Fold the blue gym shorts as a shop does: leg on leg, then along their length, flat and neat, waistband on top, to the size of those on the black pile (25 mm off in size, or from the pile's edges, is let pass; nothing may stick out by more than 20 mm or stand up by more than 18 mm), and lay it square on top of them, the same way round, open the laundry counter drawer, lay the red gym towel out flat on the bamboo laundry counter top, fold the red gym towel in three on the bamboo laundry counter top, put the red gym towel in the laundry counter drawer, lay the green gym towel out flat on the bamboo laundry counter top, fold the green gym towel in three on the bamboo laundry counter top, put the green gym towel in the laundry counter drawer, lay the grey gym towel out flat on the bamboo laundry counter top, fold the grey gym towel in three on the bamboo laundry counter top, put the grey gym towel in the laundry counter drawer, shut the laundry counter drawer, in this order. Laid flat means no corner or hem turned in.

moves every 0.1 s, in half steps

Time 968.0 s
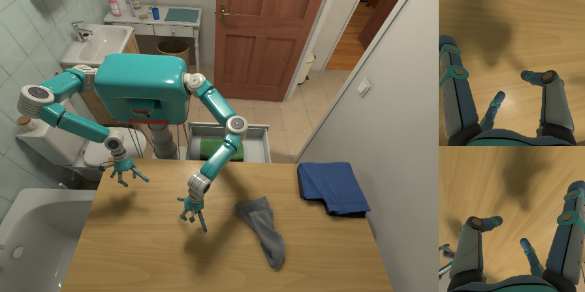C555 R404730359513590457528538588045t500471623i596500608m500529623r404500609e339642394 L478734322481594473428468438045t500530622i596500609m500472622r407500611e525678398

R466492507498522488500t500511496i497500503m500484494r502500501 L551488519504484496500t500504501r498500498
R466490507498524488500t500504499i499500500m500494499r500500499 L555490519504484496500r498500498
R466490505498524488500t500511496i498500502m500485494r502500501 L557490519504482496500r498500498
R464490505498524488500t500495502i501500499m500507503r498500498 L559492518504482496500
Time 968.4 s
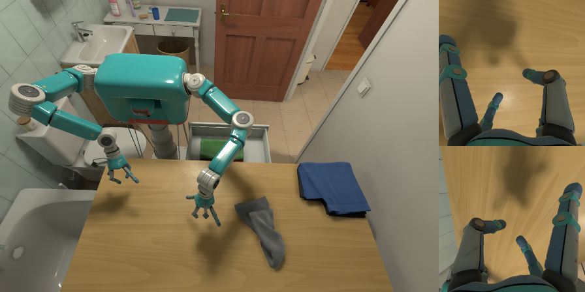C555 R397729360513588454547536581024t500480620i593500611m500517619r408500613e331641395 L491733325488596473436472429051t500533623i596500608m500468623r408500612e531676403

R462490505498526488500i503500497m500508503r498500498e466494509 L559494520504482496500r498500498
R462490505498526488500t500492503i503500497r498500498 L559494522504480496500r496500496
R460490505498526486500i503500497 L561492520504478496500
R460492507498528486500 L561492520506480496500
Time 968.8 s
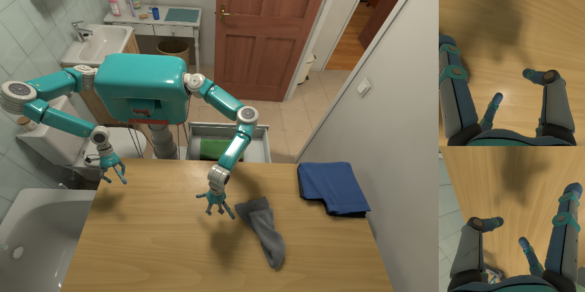C555 R388727361513585450565531569041t500472623i594500611m500527623r410500614e322641397 L504732330495597475447476419052t500533623i596500608m500468623r408500612e537673408

R460492505496528486500r496500497 L561494520506480496500
R462492505496528486500 L563496520504478496500
R462492505498528486500 L563496520504478496500
R460492505498528486500r497500497 L561498520506480496500
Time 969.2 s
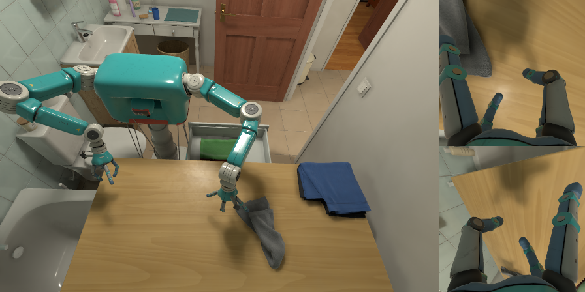C555 R379726362510583445582524552042t500472623i594500611m500527623r407500611e314642399 L518732334501598479460481410052t500533623i596500608m500468623r408500612e541672413

R462492505498528486500r497500497 L559498520506488498500
R462492505498528486500r497500497 L561498520504496500500
R462492507496528486500r498500498 L561500520504500500500
R462492507496528486500 L559504518506502502500
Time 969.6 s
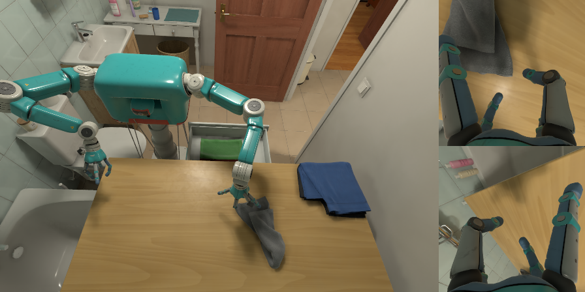C555 R371725362507580441593516533042t500472623i594500611m500527623r407500612e306645402 L531733338502598483463485408052t500533623i596500608m500468623r408500612e545671418

R464492505498528486500 L557506519
R466494503498528486500r498500498e474502515 L557506519504500502500
R466494503498528486500r498500498 L557508519506500502500
R466494505498526486500r498500498 L552510517
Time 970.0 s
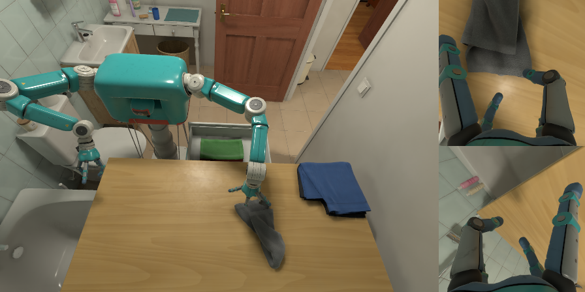C555 R363724363503579439599506512042t500472623i594500611m500527623r409500613e300646406 L543735342500599487463488408052t500533623i596500608m500468623r408500612e547671421

R466494505498526488500 L550512517504502500500
R468494505498526488500 L550510517504502502500
R472494505498524488500 L546512515504500502500
R472494503498522488500 L544514515504500500500
